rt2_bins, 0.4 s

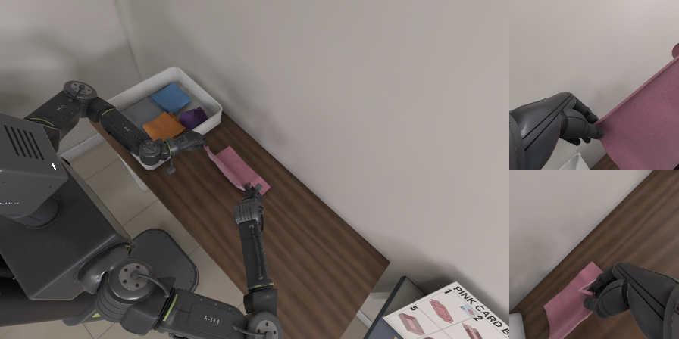R 507 -160 967, 30 83 -47, 51 -55 -66, 1, tips 14 33 104, 18 46 105, 4 46 104, -10 42 103, -24 44 92. L 505 76 968, 64 -20 -74, -73 14 -67, 0, tips 13 -34 106, 17 -48 107, 4 -43 106, -11 -38 102, -23 -39 92. Base. Camera 188 -357 1828, 40 24 -89, 70 -70 13

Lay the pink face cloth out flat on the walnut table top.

0 98 127 104 130 135 121 255 128 128 128 128 128 128 128 128 128 128 128 128 128 128 128 98 128 103 131 135 131 255 128 128 128 128 128 128 128 128 128 128 128 128 128 128 128 128 128 128
